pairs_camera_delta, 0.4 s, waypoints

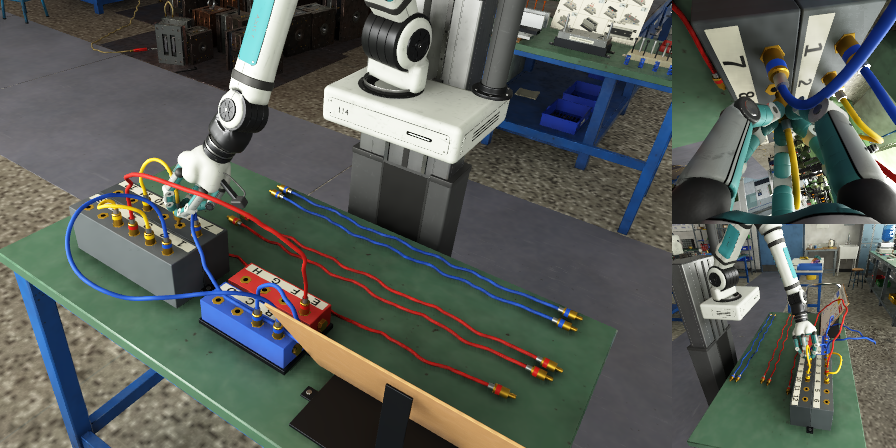R -308 -35 1140, -58 65 50, -82 -48 -32, 12, tips 0 -12 146, 13 -2 146, 7 13 147, -11 11 147, -12 -5 147. Base. Camera 798, 6 -82 -57

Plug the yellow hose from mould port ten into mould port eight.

position x=-1 y=+9 z=+10 rotation rx=+2.3 ry=+0.3 rz=-0.2 grip=-12 thumb thumb_x=+0 thumb_y=+11 thumb_z=-6 index index_x=-15 index_y=+3 index_z=-9 middle middle_x=-9 middle_y=-15 middle_z=-10 ring ring_x=+12 ring_y=-12 ring_z=-9 little little_x=+15 little_y=+6 little_z=-10 | base forward=+0 left=+0 turn_left=+0.0
